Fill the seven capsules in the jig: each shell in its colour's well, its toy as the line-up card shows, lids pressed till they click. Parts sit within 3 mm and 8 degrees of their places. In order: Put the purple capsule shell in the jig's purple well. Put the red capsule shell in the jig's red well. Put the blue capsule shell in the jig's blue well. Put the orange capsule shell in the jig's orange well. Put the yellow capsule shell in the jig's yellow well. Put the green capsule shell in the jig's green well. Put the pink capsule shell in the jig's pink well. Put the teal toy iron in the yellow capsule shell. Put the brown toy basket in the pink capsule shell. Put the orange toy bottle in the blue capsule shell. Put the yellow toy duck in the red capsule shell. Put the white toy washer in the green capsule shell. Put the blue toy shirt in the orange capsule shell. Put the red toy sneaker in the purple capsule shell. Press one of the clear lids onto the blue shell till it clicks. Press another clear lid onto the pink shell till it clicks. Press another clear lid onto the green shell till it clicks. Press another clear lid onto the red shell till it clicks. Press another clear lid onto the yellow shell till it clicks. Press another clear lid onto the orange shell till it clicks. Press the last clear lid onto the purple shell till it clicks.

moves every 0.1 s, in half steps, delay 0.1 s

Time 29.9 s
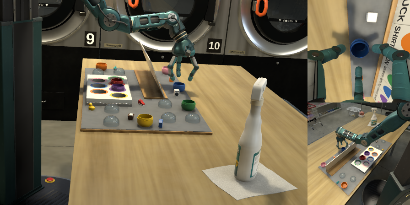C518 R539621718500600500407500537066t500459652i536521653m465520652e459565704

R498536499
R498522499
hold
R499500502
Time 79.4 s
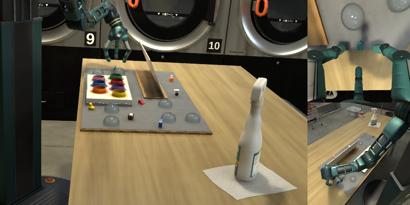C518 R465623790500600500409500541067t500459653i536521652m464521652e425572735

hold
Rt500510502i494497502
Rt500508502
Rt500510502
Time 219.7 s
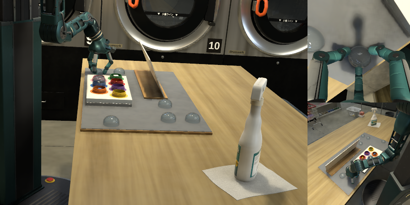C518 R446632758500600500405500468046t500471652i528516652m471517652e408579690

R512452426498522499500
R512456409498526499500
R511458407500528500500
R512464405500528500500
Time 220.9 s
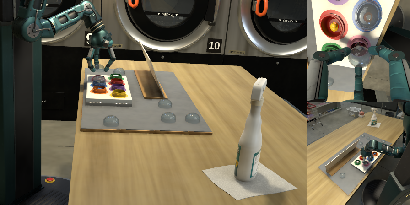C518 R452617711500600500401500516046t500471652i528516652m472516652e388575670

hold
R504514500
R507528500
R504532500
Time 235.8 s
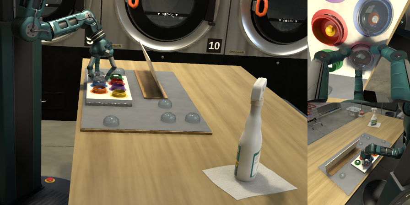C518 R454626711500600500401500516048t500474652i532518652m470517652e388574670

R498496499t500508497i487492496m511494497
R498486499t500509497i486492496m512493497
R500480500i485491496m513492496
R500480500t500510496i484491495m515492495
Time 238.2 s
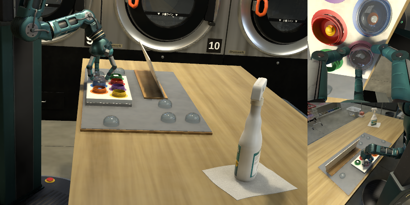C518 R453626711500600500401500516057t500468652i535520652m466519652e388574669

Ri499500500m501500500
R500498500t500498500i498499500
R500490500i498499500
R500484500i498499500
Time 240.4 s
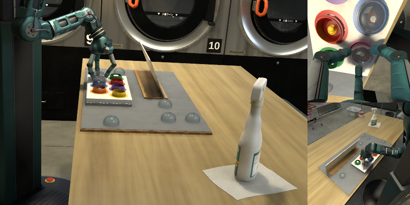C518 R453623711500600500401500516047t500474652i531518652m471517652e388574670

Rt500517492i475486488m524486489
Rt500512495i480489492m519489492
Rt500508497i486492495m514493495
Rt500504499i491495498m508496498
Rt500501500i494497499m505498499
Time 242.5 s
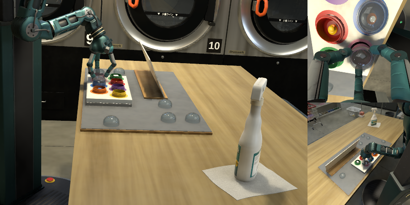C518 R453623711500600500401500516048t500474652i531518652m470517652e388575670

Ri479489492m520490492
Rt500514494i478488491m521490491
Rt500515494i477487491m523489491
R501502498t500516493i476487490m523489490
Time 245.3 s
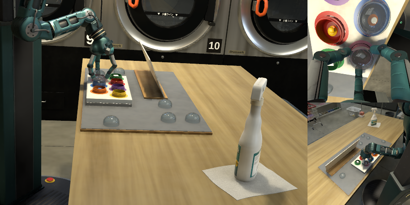C518 R454624711499600500401499516049t500472652i532518652m470517652e388575670

R502484501499500502500i493497498m506499498
R503482499501500505500i493497498m506499498
R504484498501500510500i493497498m506499498
R505488499502500513500i494498499m506499499
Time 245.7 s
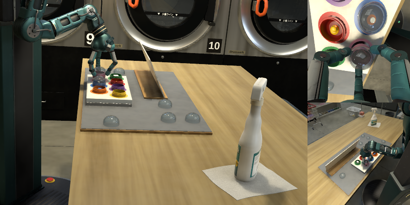C518 R454620711497600500401497516049t500472652i532518652m470518652e389575672

R504492500503500511500i494498499m506499499
Ri494498499m506499499
Ri493497498m506499499
Ri493497498m506499499
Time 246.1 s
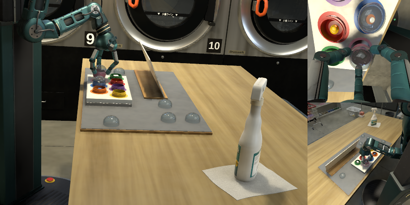C518 R455619711491600501402490516050t500473652i532518652m470518652e391576676

Ri493497498m506499499
Ri494498499m506499499
R503500499501500503500i494498499m506499499
R503500499501500505500i494498499m506499499
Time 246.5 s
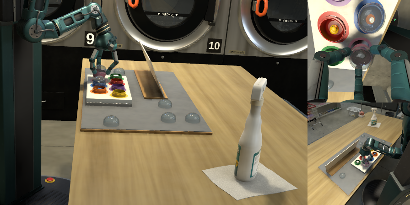C518 R455619711491600501402491516049t500472652i532518652m470518652e391576676

R503500499501500505500i493497498m506499498
R502500501501500505500i493497498m506499498
Ri493497499m506499499
Ri494498499m506499499
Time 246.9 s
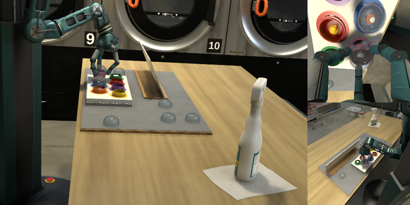C518 R455619711486599502402486516049t500472652i532518652m470518652e392577678

Ri494498499m506499499
Ri493498498m506499499
Ri493497498m506499499
Ri494498498m506499499
Ri494498499m506499499
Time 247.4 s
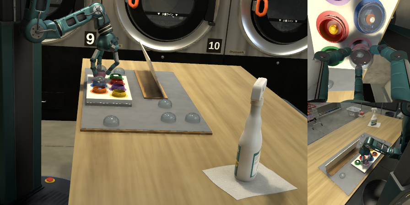C518 R455619711486599502402486516049t500472652i532518652m470518652e392577678

Ri494498499m506499499
Ri494498499m506499499
R498500499499500497500i493497498m506499499
R493500500496500484500i493497498m506499499
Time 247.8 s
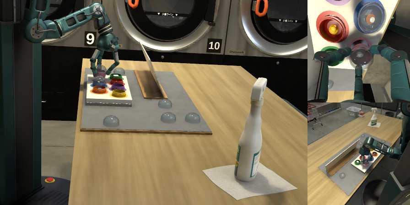C518 R455619711486599502402486516050t500473652i532518652m470518652e392577678

R489498503493500473500i493497498m506499498
R486498504492500470500i494498499m506499499
R489498503493500473500i494498499m506499499
R495500501496500484500i494498499m506499499
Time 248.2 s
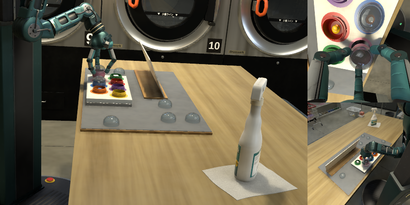C518 R453619711505600497401506516050t500472652i532518652m470518652e389575669

Ri493497498m506499498
Ri493497498m506499498
Ri493497499m506499499
Ri494498499m506499499
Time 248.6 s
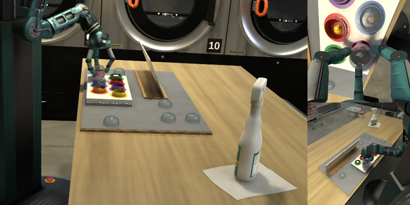C518 R453619711510599496402510516049t500472652i532518652m470518652e390574665

Ri494498499m506499499
Ri493498498m506499499
Ri493497498m506499499
Ri494498498m506499499
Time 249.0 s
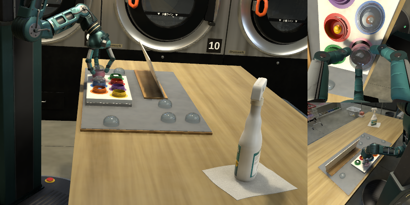C518 R453619711510599496402510516050t500472652i532518652m470518652e390574665

Ri494498499m506499499
Ri494498499m506499499
R501500498501500503500i494498499m506499499
R505502499504500514500i493497498m506499499
R508506498507500520500i493497498m506499498
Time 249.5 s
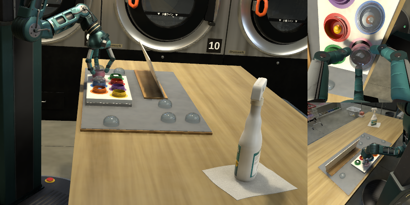C518 R453619711509600496402509516050t500472652i532518652m470518652e390574665

R507512500505500515500i493497498m506499498
R503518499i494498499m506499499
R500520500i494498499m506499499
R498520499i494498499m506499499
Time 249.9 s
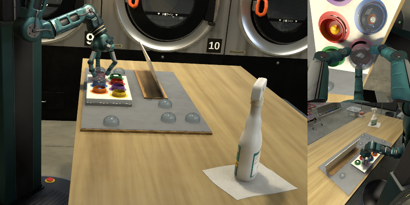C518 R454621711499600499401499516049t500472652i532518652m470518652e389575671

R498514499i493497498m506499499
R500510500i493497498m506499499
Ri493497498m506499499
Ri494498499m506499499
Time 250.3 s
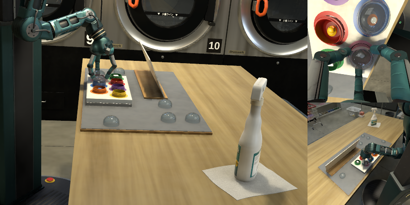C518 R454625711499600499401499516049t500472652i532518652m470518652e388575670

Ri494498499m506499499
Ri494498499m506499499
R498500499i493497498m506499498
R499502497i493497498m506499498
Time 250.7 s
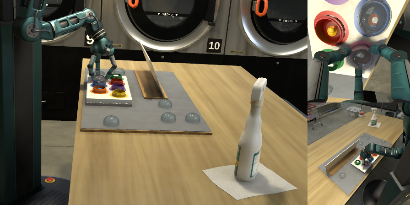C518 R454625711499600499401499516050t500472652i532518652m470518652e388575671

Ri493498499m506499499
R500502500i494498499m506499499
R500502500i494498499m506499499
Ri493497498m506499499
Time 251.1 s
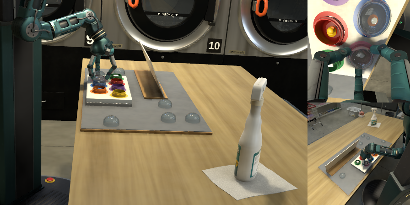C518 R454625711499600499401499516050t500472652i532518652m470518652e388575670

Ri493497498m506499499
Ri493498498m506499499
Ri494498499m506499499
Rt500502499i496499499m504499499
Rt500501500i499500500m501500500
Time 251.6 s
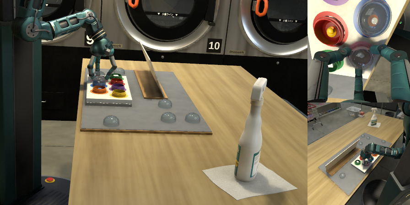C518 R454625711499600499401499516049t500472652i532518652m469518652e388575670

Rt500499500i501500500m499500500
Rt500498500m499501500
Rt500497500i501501500m498501500
Rt500497500i502501500m498501500
Rt500492500i505503500m495503500
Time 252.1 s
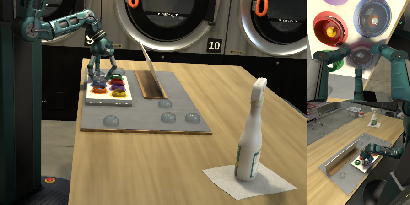C518 R454625711499600499401499516053t500471652i533519653m468518652e388575670

Rt500489500i506503500m495503500
Ri503502500m497502500
Ri501500500m499500500
Ri498499500
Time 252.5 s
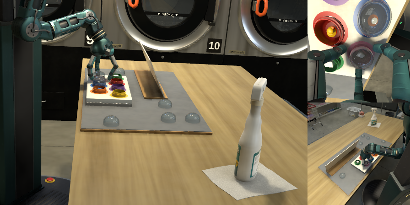C518 R454625711499600499401499516067t500460653i538522653m463521653e388575670

hold
R500494500
R500470500
R501448510
R504448544501498498500
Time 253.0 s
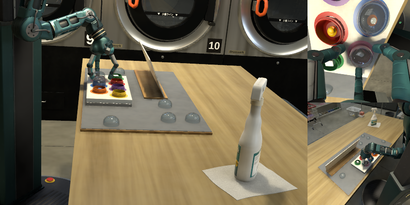C518 R454624710499600499401499516067t500459653i537521653m463521653e388575671

R509460580
R518482599500496500500
R526502606500492500500
R530516606502490501500
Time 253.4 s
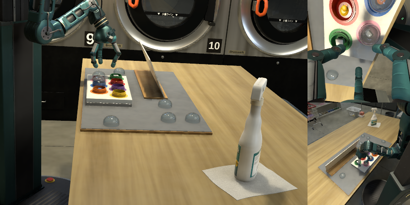C518 R456614725500600500401500514067t500459653i536521653m463521653e400578678

R530520602502488501500
R531522600500486500500
R533524601500484500500
R533522601503480499500
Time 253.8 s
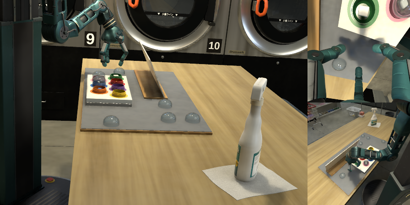C518 R463618747500600499400500506067t500459653i536521653m463521653e412578694

R531518597503480499500
R525514580503482499500
R518510555503486499500
R510504527
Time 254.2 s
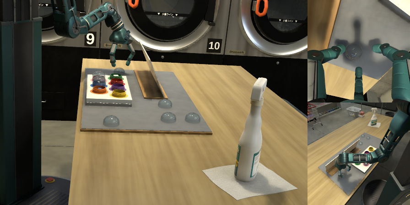C518 R469623767500600499400500492067t500459653i536521653m463521653e420575709

hold
R499500497500500500500
hold
R498504499
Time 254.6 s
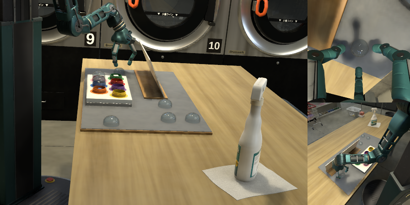C518 R471623771500600500401500488067t500459653i536521653m463521653e421574712

R496524500
R494542499
R497548498
R498540499
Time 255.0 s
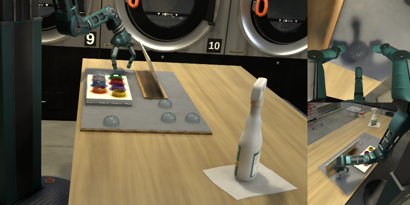C518 R470627771500600500401500488067t500459653i536521653m463521653e421575711

R498524499
hold
hold
hold
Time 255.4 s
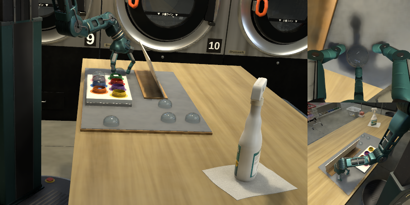C518 R470634770500600500401500488067t500459653i536521653m463521653e420575711

hold
Rt500504500i497498500m503498500
Rt500505500i496497500m504497500
R502500501t500505500i495497500
Rt500505500i495497500m504497500
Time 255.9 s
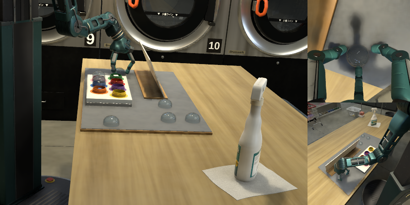C518 R470634770500600500401500488060t500462653i534519653m466519653e420575711

Rt500505500i495497500m504497500
Rt500505500i495497500m504497500
Rt500505500i495497500m504497500
Rt500504498i495497498m505497498
Rt500509497i489494496m512493496
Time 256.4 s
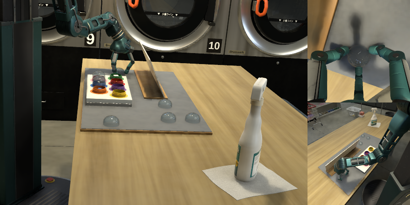C518 R470634771500600500401500488051t500467653i529517653m470518653e420575711

Rt500513495i483490493m517490493
hold
hold
R498494499
R498478492
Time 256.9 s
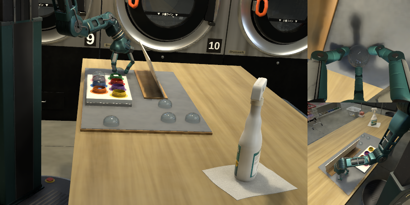C518 R470634771500600500401500488047t500469652i527516652m471517652e420575711

R500464477500502500500
R500464444500504500500
R501468417500506500500
R500466405500508500500
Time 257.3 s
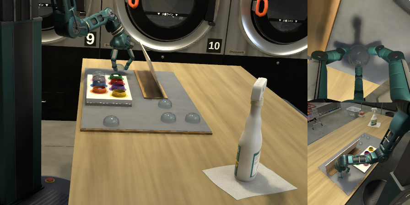C518 R470628765500600500401500490047t500469652i527516652m471517652e419576706

R500464405500508500500
R501462408500508500500
R501462408497508501500
R498472408497508501500
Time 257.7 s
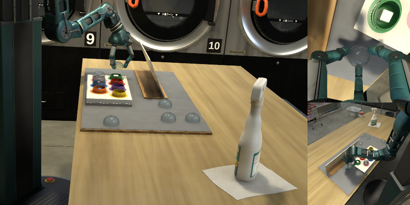C518 R470620745500600501400500496047t500469652i527516652m471517652e412579693

R500484409498508499500
R499498427500506500500
R500508449500504500500
R501508475
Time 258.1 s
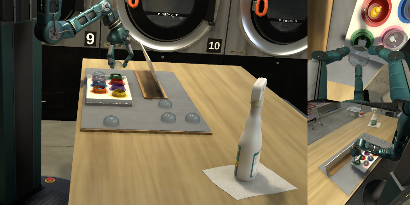C518 R469616726500600501400500501047t500469652i527516652m471517652e404579685

hold
R502502501497500501500
hold
R500500500
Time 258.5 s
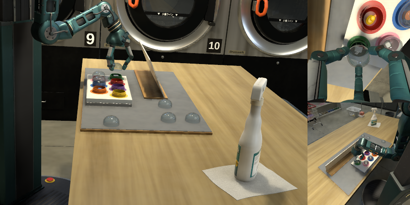C518 R469617723500600500400500502048t500469652i528516652m471517652e403579684

R500502500
R500514500
R500528500
R500532500
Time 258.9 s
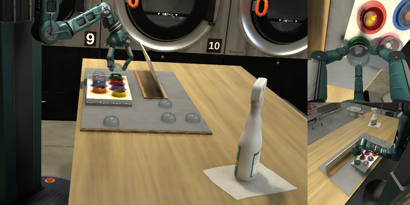C518 R470618723500600500400500502048t500468652i528516652m471517652e402579684

R501526498
R499516497
hold
R500500500
